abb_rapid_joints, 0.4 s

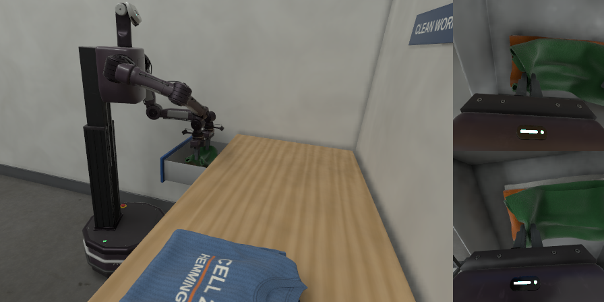R joints 74 9 -111 76 -63 -11 -2, 441 -9 738, 0 0 -100, 34 94 0, 9. L joints 12 -2 -1 80 -33 -93 15, 503 163 738, 0 0 -100, -34 -94 0, 6. Torso joints 740. Base. Camera 481 -1538 1372, 8 93 -36, 100 -6 7
T_ROB_R: MoveAbsJ [73.8,8.8,-111.0,76.3,-63.4,-10.6,-1.9], vmax, fine, tool0;
T_ROB_R: g_MoveTo 9.5;
T_ROB_L: MoveAbsJ [12.2,-2.0,-1.3,80.2,-33.5,-93.0,15.2], vmax, fine, tool0;
T_ROB_L: g_MoveTo 6.3;
Set_torso [740.4];
Set_base [0.0,0.0,0.0];

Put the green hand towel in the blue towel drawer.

T_ROB_R: MoveAbsJ [73.7,8.5,-110.9,76.1,-63.5,-10.7,-1.6], vmax, fine, tool0;
T_ROB_R: g_MoveTo 6.1;
T_ROB_L: MoveAbsJ [12.0,-2.0,-1.4,80.5,-33.6,-93.1,15.2], vmax, fine, tool0;
T_ROB_L: g_MoveTo 3.7;
Set_base [0.2,-0.1,0.0];
